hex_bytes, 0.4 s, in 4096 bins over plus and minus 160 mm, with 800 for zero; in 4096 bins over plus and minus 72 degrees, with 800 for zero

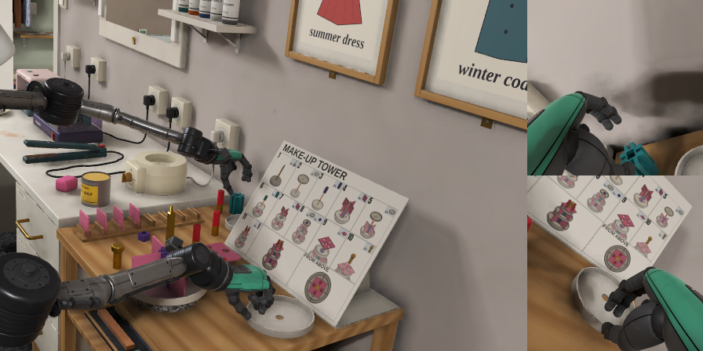R 54 653 1105, 29 94 20, 77 -35 54, 13, tips 15 33 125, 23 61 125, 7 61 126, -10 40 66, -22 39 59. L -3 604 1691, 32 92 23, -58 38 -72, 52, tips 15 -13 125, 24 -80 125, 7 -80 126, -10 -40 66, -21 -39 60. Base. Camera 1432, 4 32 95, 99 -11 0

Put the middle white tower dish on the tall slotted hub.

8047AA8E3800800800DD280080080080080080080080080080080080080080080080080080080080080075A800800800800800800800800800800800800800800800800800800
